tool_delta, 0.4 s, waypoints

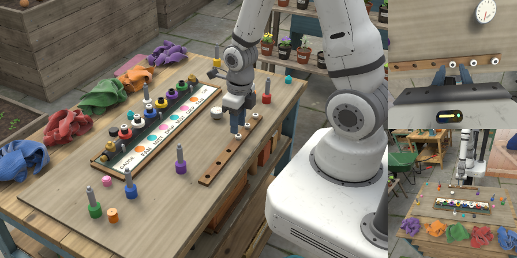R 101 679 902, 0 100 0, 53 0 85, 34. Base. Camera 752, -2 61 80, 100 4 0

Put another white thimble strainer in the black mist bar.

R498501531500500500500 B500500500
